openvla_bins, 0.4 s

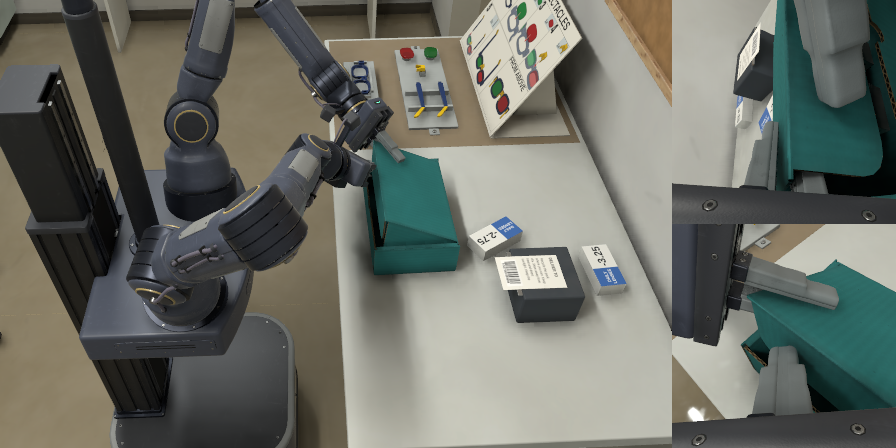R 63 -117 1348, 52 -2 86, 76 47 -45, 0. L 122 -131 1364, 60 76 -24, -46 58 68, 8. Base. Camera 1025, -1 -68 -73

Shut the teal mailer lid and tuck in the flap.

120 139 138 128 128 128 0 122 137 138 130 153 103 0 128 128 128
